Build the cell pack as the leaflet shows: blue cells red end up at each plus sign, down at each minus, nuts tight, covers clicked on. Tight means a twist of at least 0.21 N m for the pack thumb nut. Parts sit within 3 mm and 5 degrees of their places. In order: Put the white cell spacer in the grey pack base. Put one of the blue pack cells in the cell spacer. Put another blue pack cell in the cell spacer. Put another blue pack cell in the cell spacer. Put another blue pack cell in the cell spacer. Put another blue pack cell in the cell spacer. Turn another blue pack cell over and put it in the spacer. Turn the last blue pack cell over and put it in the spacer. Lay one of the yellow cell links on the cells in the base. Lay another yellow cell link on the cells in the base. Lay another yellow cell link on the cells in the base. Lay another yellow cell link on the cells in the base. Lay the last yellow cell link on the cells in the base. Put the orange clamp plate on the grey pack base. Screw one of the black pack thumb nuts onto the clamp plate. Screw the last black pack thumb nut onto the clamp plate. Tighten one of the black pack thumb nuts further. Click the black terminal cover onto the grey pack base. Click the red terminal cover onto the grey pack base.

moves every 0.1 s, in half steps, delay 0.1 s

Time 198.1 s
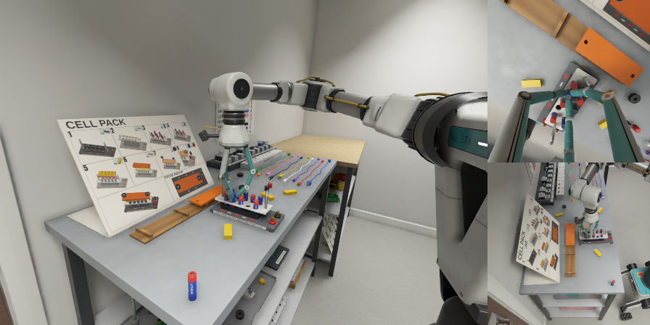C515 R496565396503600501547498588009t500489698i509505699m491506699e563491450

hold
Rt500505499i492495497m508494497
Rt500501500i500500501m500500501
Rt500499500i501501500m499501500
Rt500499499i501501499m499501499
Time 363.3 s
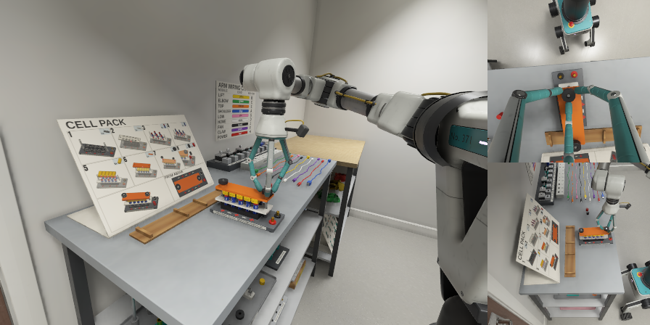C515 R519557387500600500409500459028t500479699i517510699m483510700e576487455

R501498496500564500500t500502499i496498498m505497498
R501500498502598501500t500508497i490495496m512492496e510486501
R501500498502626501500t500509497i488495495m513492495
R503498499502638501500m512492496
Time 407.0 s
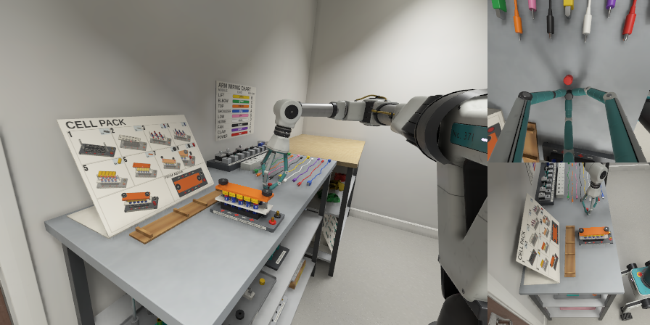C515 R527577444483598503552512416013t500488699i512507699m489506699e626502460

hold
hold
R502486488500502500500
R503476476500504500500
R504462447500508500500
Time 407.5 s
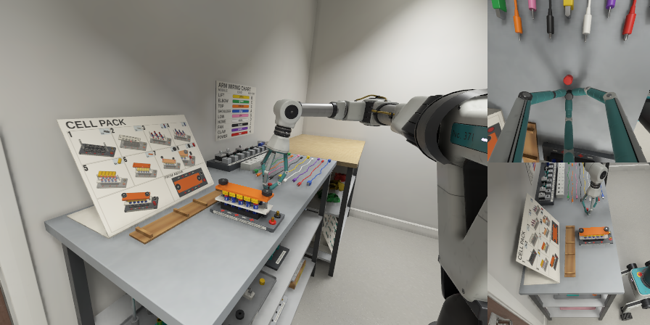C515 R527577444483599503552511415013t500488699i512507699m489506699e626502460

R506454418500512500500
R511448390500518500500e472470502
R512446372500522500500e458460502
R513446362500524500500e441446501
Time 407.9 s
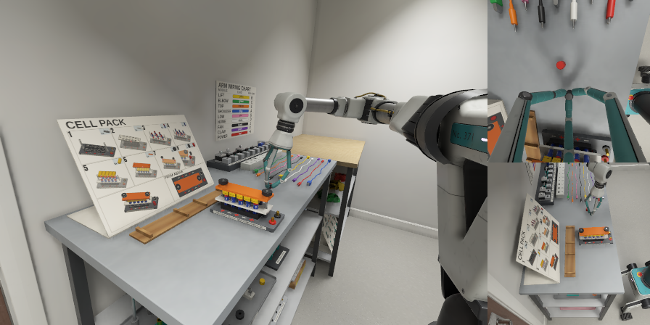C515 R527571434483598504547512413013t500488699i512507699m489506699e623500461

R513448355498524499500
R513448355498524499500
R515452356498524499500
R516458360498522499500
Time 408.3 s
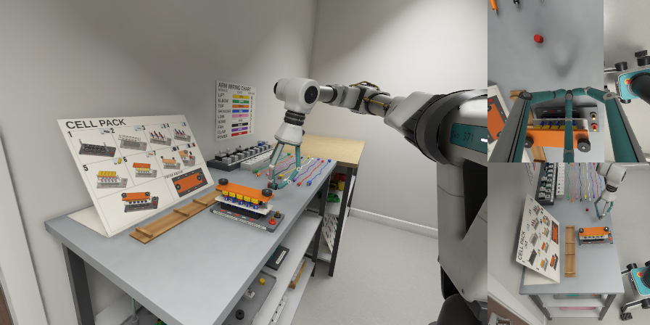C515 R529563412483598506535512407013t500488699i512507699m489506699e611490461

R512468372498520499500e399428473
R510484399498516499500
R507502429498512499500t500508497i487494495m514494495
R499528464
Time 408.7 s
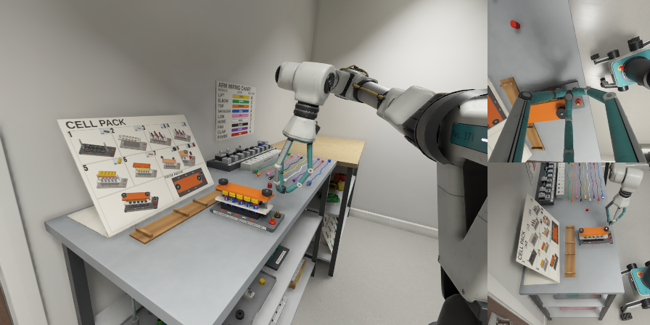C515 R531557390484598508523512403013t500488699i512507699m489506699e591476456

R488550490
R482558503
R483554507
R489536503
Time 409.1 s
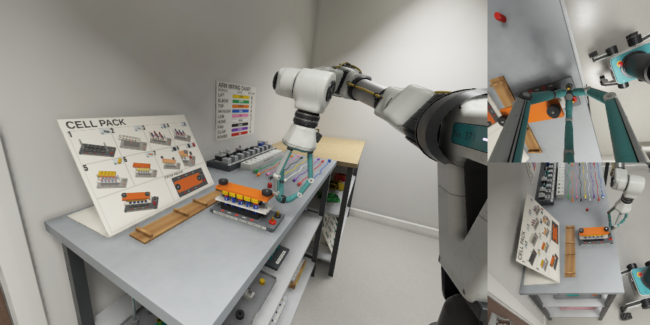C515 R530565388485599508521511403013t500488699i512507699m489507699e586478456

hold
hold
hold
hold
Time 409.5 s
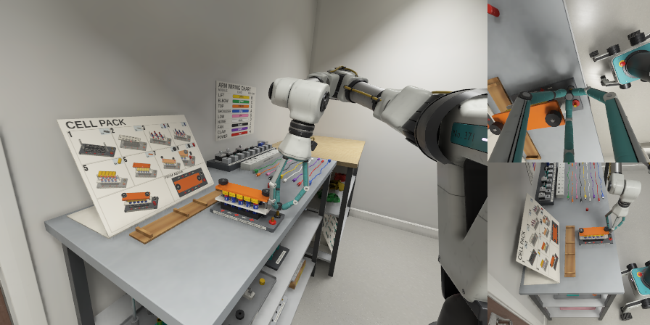C515 R528568388485599508521511403013t500488699i512507699m489507699e585480456

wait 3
R501500498
R499502497502502501500
R499506497503502499500
R499508497
R499510497
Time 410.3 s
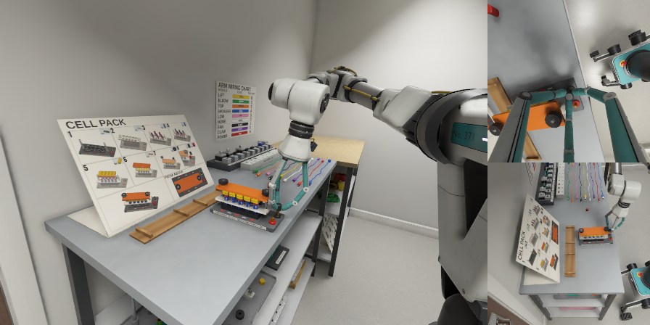C515 R528569388485598508521512403013t500488699i512507699m489507700e585480456

R501510498
R501510496e504502501
R501512496
Rt500507498i486495495m514494494
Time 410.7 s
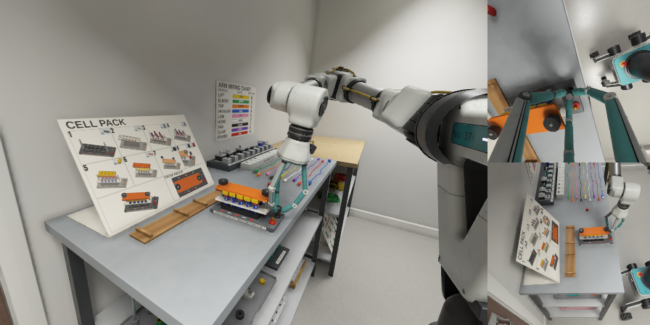C515 R528571388485599509520512403013t500488699i512507699m489507699e583480455

hold
R501502498
hold
hold
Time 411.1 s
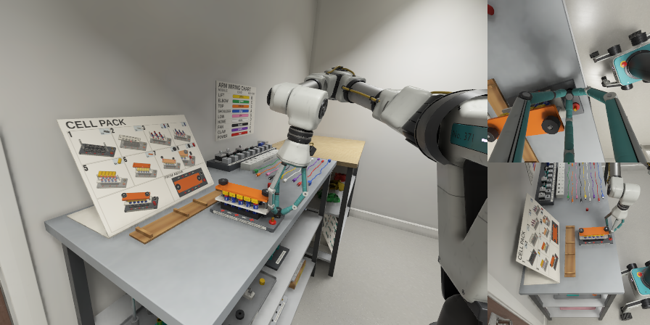C515 R528572388485599509520512403013t500488699i512507699m490507699e583480455

hold
hold
Rt500509497i482493493m517493493
R501502496t500517493i472487487m527487487
R501508496t500524490i464482481m535482481
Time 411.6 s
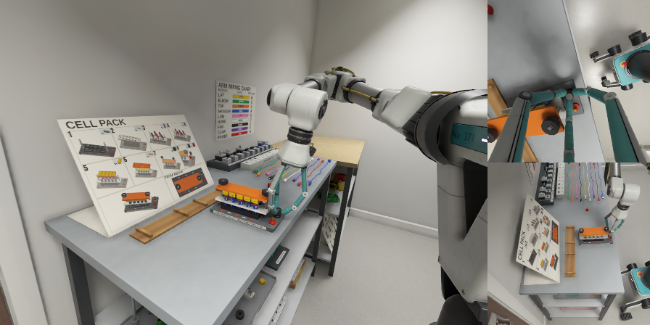C515 R528572388485599509520512403013t500489699i512507699m490507699e583480455

R501514496i463481481m535481481
R499516496
R499516497i464483482m536482481
R499516497m536483482
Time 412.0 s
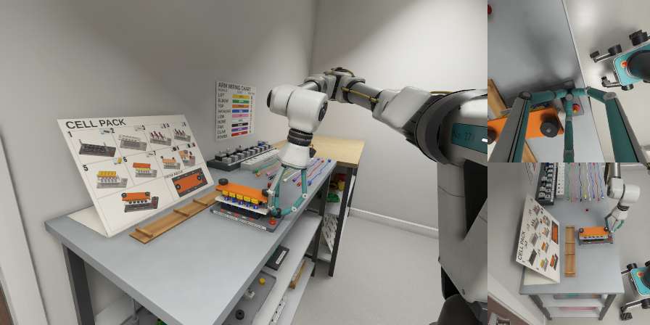C515 R528573388485598509520512403011t500490698i511506698m490506698e582480455

hold
Rt500525489i467481483m533481483
hold
hold
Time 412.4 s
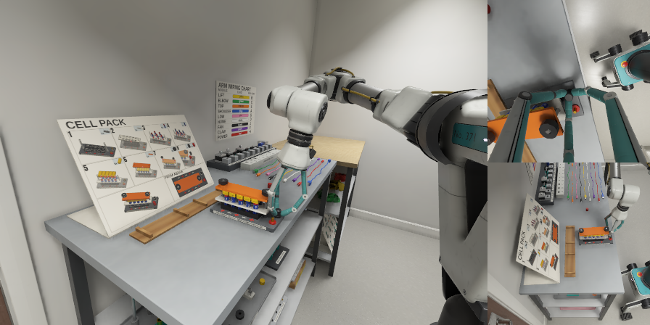C515 R528574388485599509520512403010t500489698i511505698m490505698e582481455

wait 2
R499498497
R499496497t500522492i472486488m528485487
R499490497t500518493i476488490m524487489
R501486498t500516495i479489492m521489491
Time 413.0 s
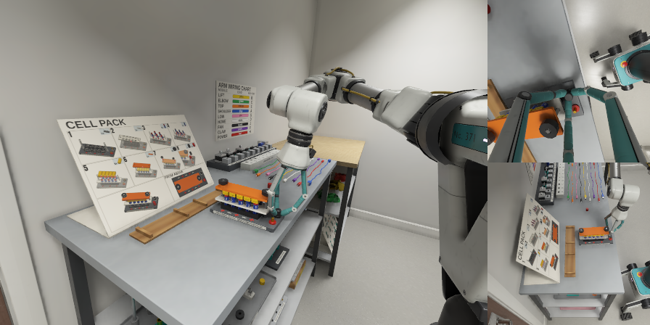C515 R528574388486599509521512403011t500489698i511505698m490505698e582481455

R501486496t500514495i481490493m519489492
Rt500513496i482490493m517490493
Rt500512496i483490493m516490493
Rt500511496i484490493
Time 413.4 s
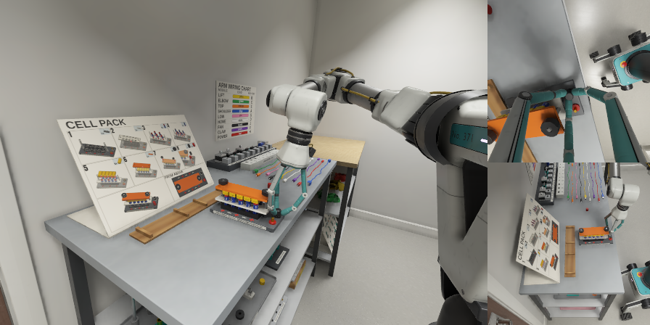C515 R528573388486599509520512403012t500488699i512506699m489506699e583480455

Ri484491494m515490494
Ri485491494
Rt500510497m514491494
hold
R501498496
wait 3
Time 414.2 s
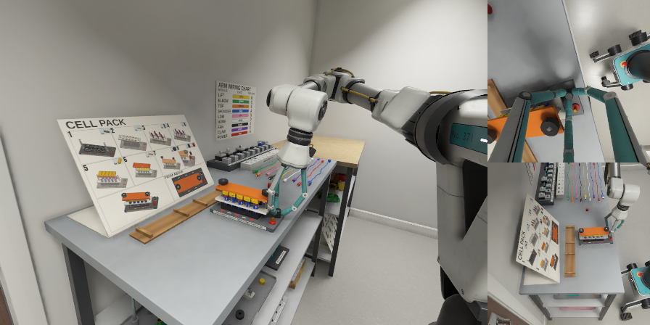C515 R528573388485599509520512403012t500488699i513506699m489506700e583481455

R501498496
hold
hold
hold
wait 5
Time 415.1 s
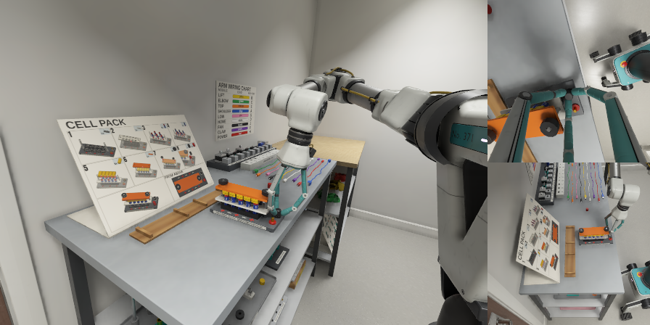C515 R528573388485599509520512403012t500488699i512506699m489505700e582481455

Rt500507497i490494496m509494496
Rt500502499i498499499m502499499
Rt500499500i501500500m499500500
Rt500499500i501501500m499501500
Rt500499500i501501500m499501500
R501498498t500498500i502501500m498501500
Rt500497500i503502500m497502500
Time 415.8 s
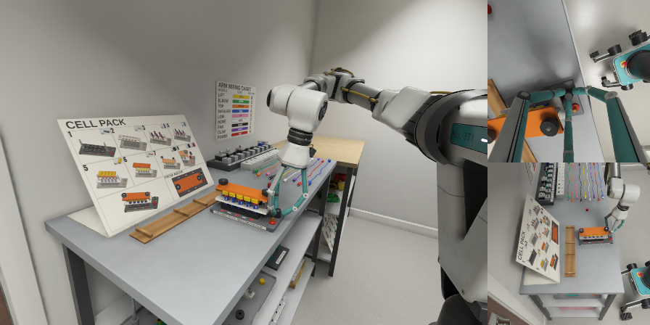C515 R528573388485599509520512403018t500485699i515507699m487507700e582481455

Ri502501500m497502500
Rt500498500i500501500
hold
Rt500499500
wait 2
R506468495t500498500i502502500m498502499
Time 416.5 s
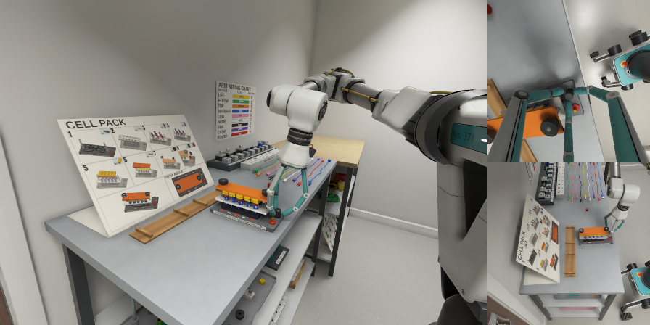C515 R528573388485599509520512403024t500481699i516509699m484509700e583481455

R511438493
R516412488m498501500
R523406488
R516422501
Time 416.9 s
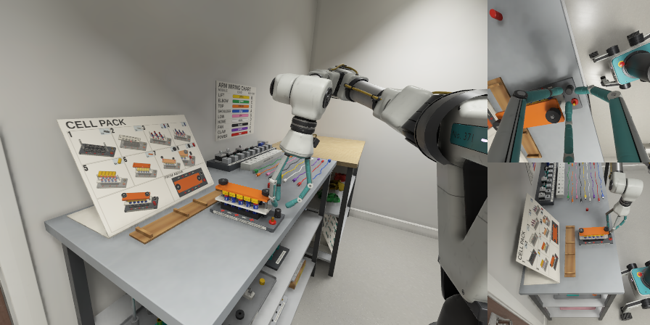C515 R530562387485598509520512403029t500479699i518511699m481510699e586477455

R510446522500502500500e555498511
R504474562499506502500e587530525
R501494599497510501500e612556530
R499510632497512501500
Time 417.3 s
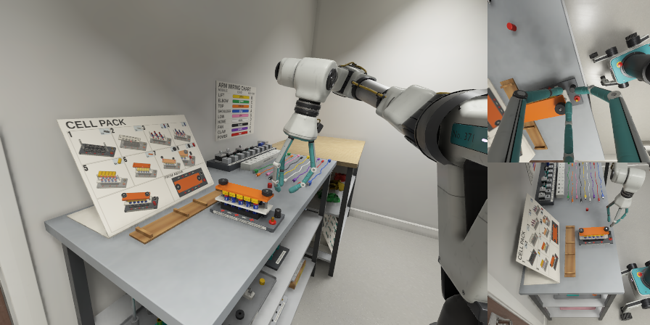C515 R531556395485598508518511402029t500479699i518511699m481510699e597479458

R500518649496514501500
R500526655497514501500
R500530657497514503500
R500532657497514503500
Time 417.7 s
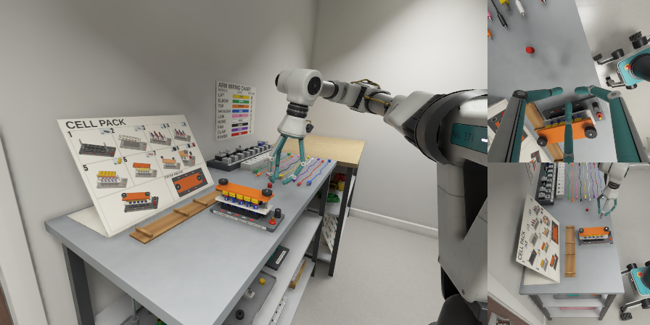C515 R531559419484599506511508401029t500479699i518511699m481510699e617493461

R500534655497514503500
R501536645499514502500
R500536630499512502500
R500532596499510502500
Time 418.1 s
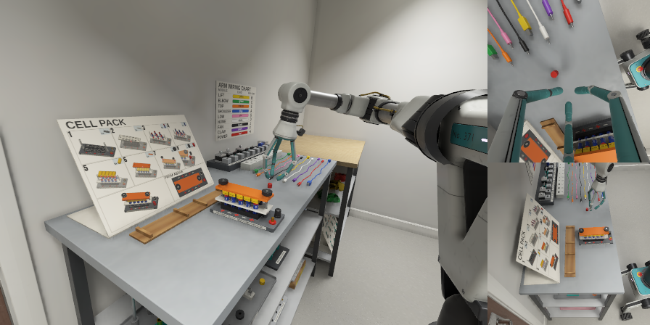C515 R530566443484599505503506400029t500479699i518511699m481510699e628502460

R499526565
R501518532
hold
hold
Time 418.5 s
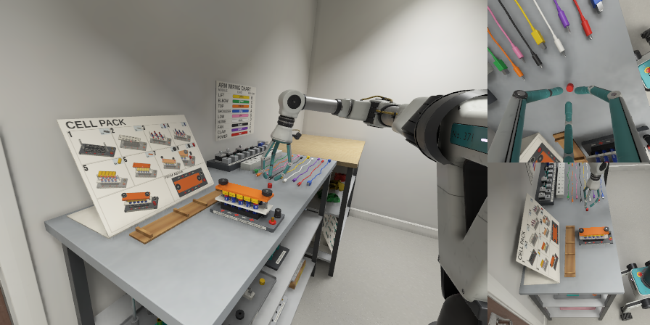C515 R530569452483598505501505400029t500479699i518511699m481510699e630503459

hold
hold
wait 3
R503512499
R503528497
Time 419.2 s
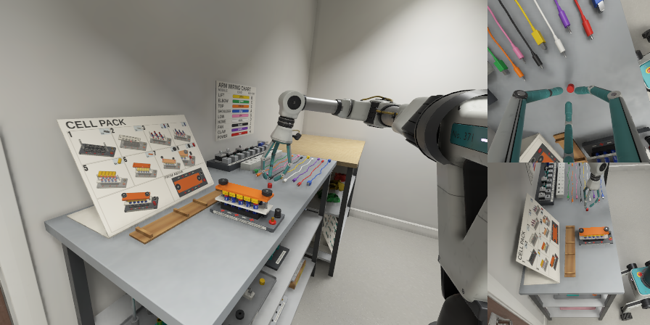C515 R530570452483598505501506400029t500479699i518511699m481510699e630504459

R503540497501502498500
R503540497
R501528498
hold
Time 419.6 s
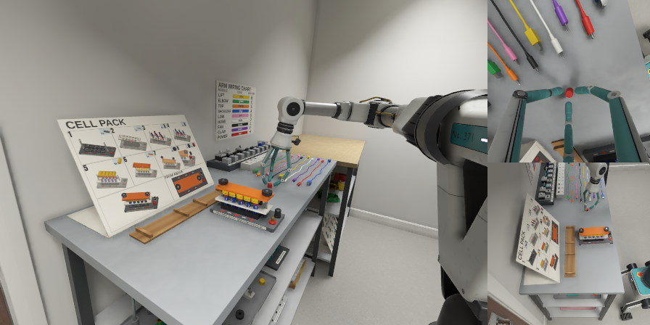C515 R531576452484599506500506400029t500479699i518511699m481510699e630504459

hold
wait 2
Rt500505500i497498500m504498500
hold
Rt500505500i497498500m504498500
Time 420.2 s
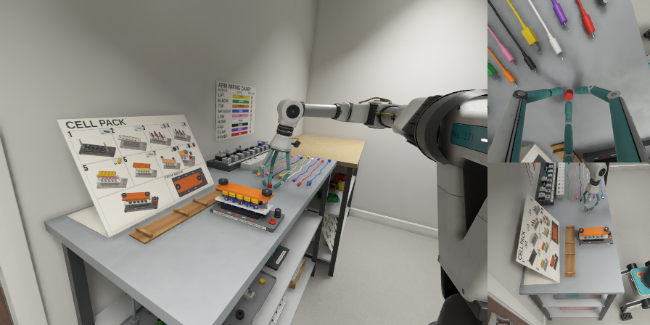C515 R531577452484599506500506400027t500481699i517510699m482510699e630505459

Rt500505500i497498500m504498500
Rt500505500i497498500m504498500
Rt500505500i497498500m504498500
Rt500501499i499499499m502499499
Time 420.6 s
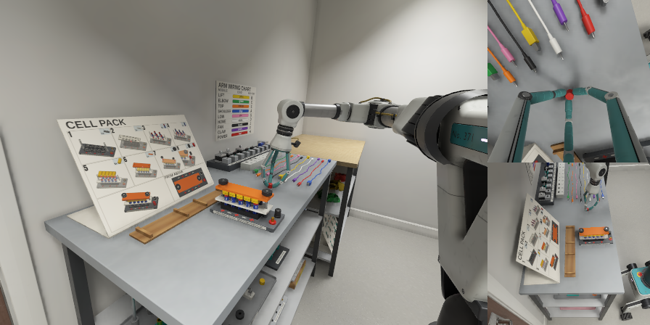C515 R531577452484599506500506400016t500488700i514508699m487507700e630505459

Rt500505498i493496498m507495497
Rt500509496i488493495m512493494
Rm512493495
hold
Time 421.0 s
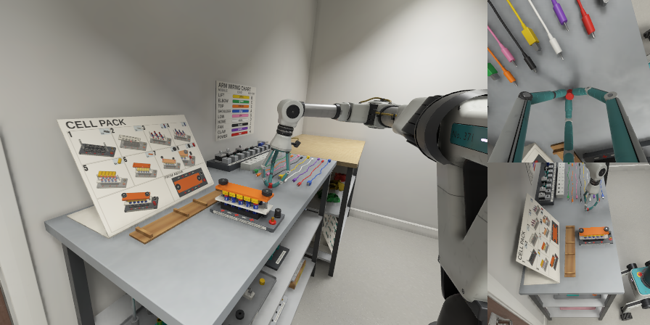C515 R531577452484599506500506400013t500489699i513507699m489506699e630505459

Rm511494496
hold
hold
R500486485
R500474473
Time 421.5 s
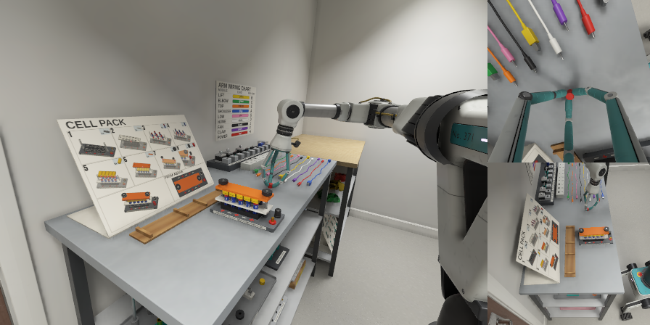C515 R531577452484599506500506400013t500489698i513507699m489506699e630504459

R499458443500502500500
R497450413500506500500
R496442384500508500500
R495440367500508500500
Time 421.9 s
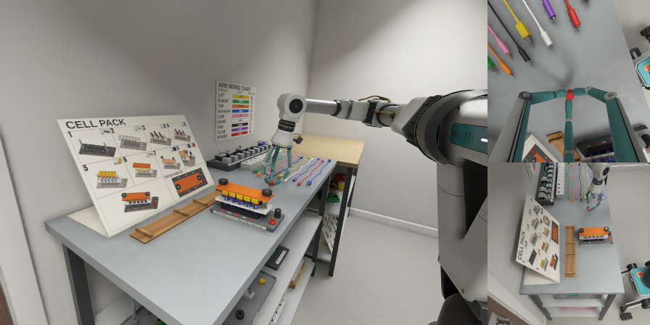C515 R530571443484598506498506400013t500489698i513507699m489506699e628503460

R494438356500508500500e436442503
R495440352500510500500e424428502
R496442350500510500500e411418496
R496446350498510499500e401420488
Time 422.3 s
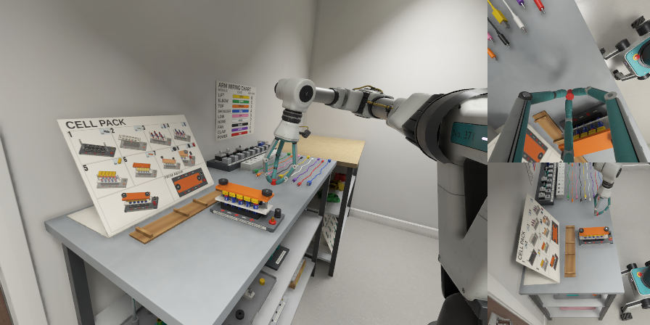C515 R529561418484598508492507401013t500489698i513507699m489506699e614491461

R494450350498510499500e391418481
R495454348498510499500e384412470
R497464348498510499500
R497478355498508499500
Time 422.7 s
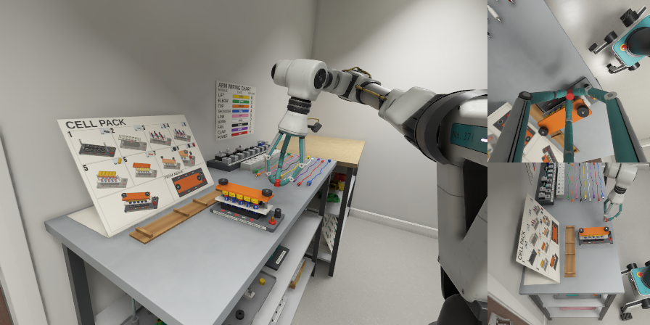C515 R528554397484598509487507401013t500489698i513507699m489506699e599480458

R499502382498506499500
R497528415497504501500
R493556456
R488576484e465526498
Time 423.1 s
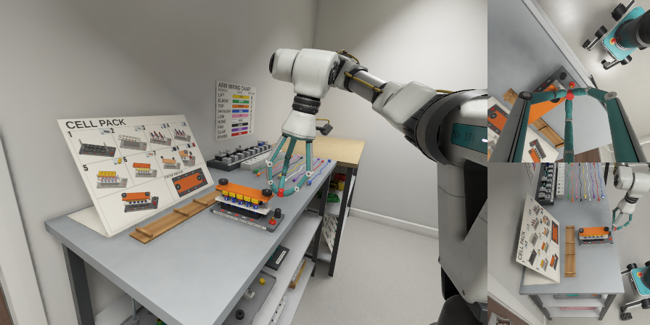C515 R527556378485598509483506402013t500489698i513507699m489506699e577469449

R483576501
R483564507500500500500t500507498i488494495m511495496
R488540505
hold
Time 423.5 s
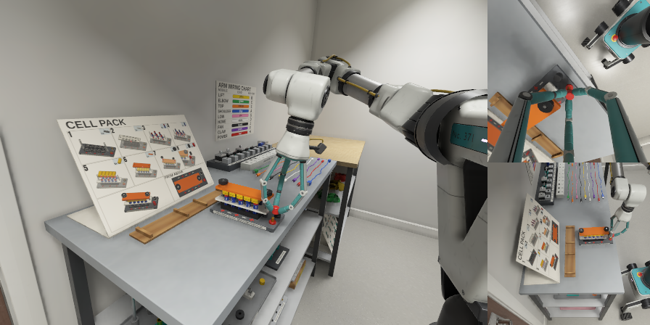C515 R524567379485598508483506402013t500489699i513507698m489507699e573473449

hold
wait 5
R501498498
R498498499
R497500501
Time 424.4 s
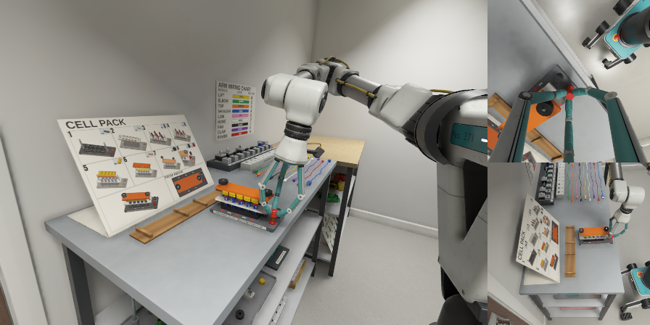C515 R524568379485598508483506402013t500489699i513507698m489507699e572474449

R497502501501502498500
R499504502
R500506500
R501508498500500500500
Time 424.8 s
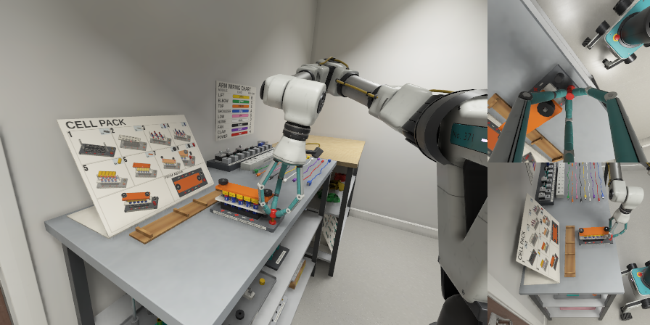C515 R523569380485599509483506402013t500489699i513507698m489507699e572474450

R501510498
R501510496
R501510498
R501510498
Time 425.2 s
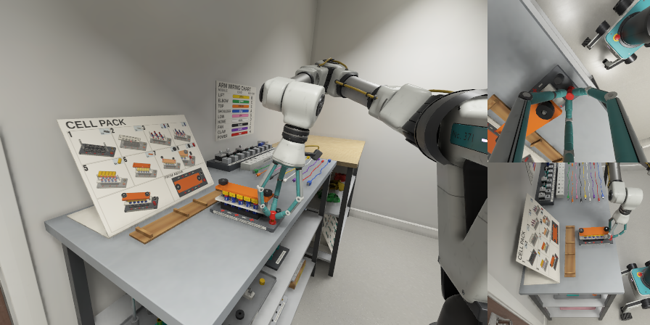C515 R523571380485599508483506402013t500489699i513507698m489507699e571475450

hold
hold
hold
hold
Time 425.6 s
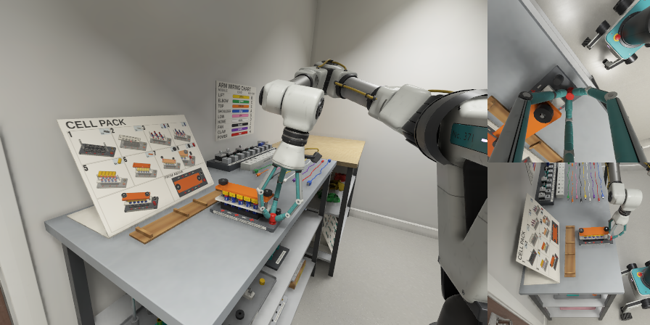C515 R523572380485599508483506402013t500489699i513507698m489507699e571476450

R501500496t500514495i479489491m519490492
R501506496t500523490i468482484m530483485
R501512496t500525489i466481482m532482483
R501516498m532482483
R501518498
